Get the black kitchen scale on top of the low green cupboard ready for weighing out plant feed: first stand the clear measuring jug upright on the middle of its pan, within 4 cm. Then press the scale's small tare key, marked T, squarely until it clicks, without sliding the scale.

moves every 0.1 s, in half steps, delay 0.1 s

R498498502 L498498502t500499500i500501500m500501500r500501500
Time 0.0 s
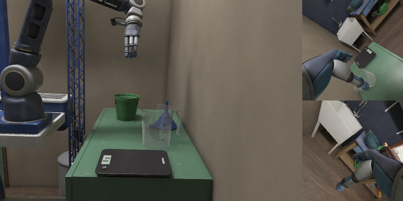C512 R375525370500600500505500400081t513490603i518589604m503590605r489590602e322450455 L479510481500600500495500600081t513510603i518411604m503411605r489410602e405451481

L502504498t500489501i500512501m500512500r500512500
R500498502 L510510494502500500500i500514501
L522524482506498500500t500486501i500513501m500512500r500512500
L536538470508496500500t500488500i500511500m500512500r500512500
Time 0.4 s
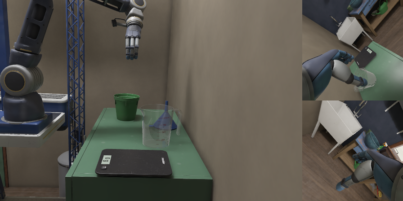C512 R375525370500600500505500400081t513490603i518589604m503590605r489590602e322450455 L480512480500600501495499600066t513501604i518423605m503421605r489420602e406452481

L548552460510496502500t500494500i500501500m500505500r500507500
L556560454512496502500t500490500i500506500m500503500r500507500
L560564450514496500500t500496500m500505500r500505500
L560564450514496500500t500496500i500504500r500504500
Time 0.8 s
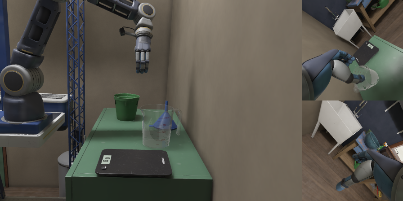C512 R375525370500600500505500400081t513490603i518589604m503590605r489590602e322450455 L491523471498600509492490599049t513490605i518430606m503428605r490430602e415455478

L560566450514496500500m500501500
L562566450514494500500t501484498i500508499m500504499
L558560452512494500500t500499500i500502500m500501500
L550554458512496500500t500502500i500499500
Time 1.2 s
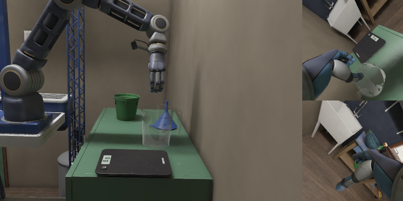C512 R375525370500600500505500400081t513490603i518589604m503590605r489590602e322450455 L504538460497598520488480597035t513482604i518436605m503433605r490433602e427462472

L538540468510498500500i500497500
L524526478i500498500
L512512490502498498500
hold
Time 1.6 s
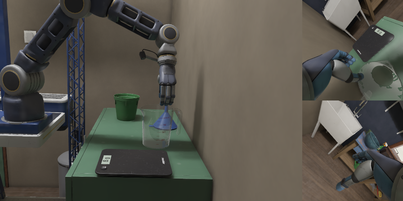C512 R375525370500600500505500400081t513490603i518589604m503590605r489590602e322450455 L511546454496597525487474596041t513487605i518434605m503433605r490433602e436469466

L500498502500500500500
hold
Lt500499500i500501500m500501500r500501500
L498504504t500495500i500505500m500505500r500505500
